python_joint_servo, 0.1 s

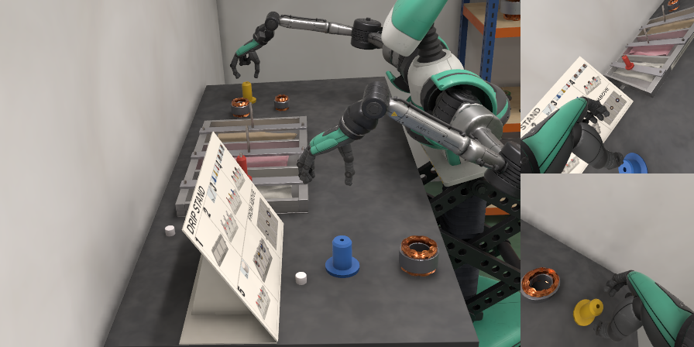R joints 110 75 -86 68 82 -62 8, 612 -577 105, 1 -1 -100, 97 -25 1, 53, tips 15 13 124, 24 81 125, 6 81 125, -10 40 66, -22 39 59. L joints 128 103 -82 111 107 -84 -14, 419 432 198, 0 0 -100, -90 44 -1, 71, tips 15 -4 125, 21 -90 126, 4 -90 126, -13 -90 122, -27 -92 108. Torso joints 149. Base. Camera 539 1632 845, 2 -89 -46, -100 1 -7
right.servo_j([1.920, 1.302, -1.494, 1.180, 1.439, -1.082, 0.140])
right.gripper.move(0.053)
right.move_thumb(0.015, 0.013, 0.124)
right.move_index(0.024, 0.081, 0.125)
right.move_middle(0.006, 0.081, 0.125)
right.move_ring(-0.010, 0.040, 0.066)
right.move_little(-0.022, 0.039, 0.059)
left.servo_j([2.228, 1.792, -1.432, 1.943, 1.860, -1.465, -0.238])
left.gripper.move(0.071)
left.move_thumb(0.015, -0.004, 0.125)
left.move_index(0.021, -0.090, 0.126)
left.move_middle(0.004, -0.090, 0.126)
left.move_ring(-0.013, -0.090, 0.122)
left.move_little(-0.027, -0.092, 0.108)
torso.move(0.149)
base.move(0.000, 0.000, 0.000)

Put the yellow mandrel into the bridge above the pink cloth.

right.servo_j([1.897, 1.299, -1.497, 1.177, 1.441, -1.058, 0.144])
right.move_middle(0.006, 0.080, 0.125)
right.move_ring(-0.010, 0.040, 0.065)
right.move_little(-0.021, 0.039, 0.059)
left.gripper.move(0.070)
left.move_little(-0.027, -0.091, 0.109)
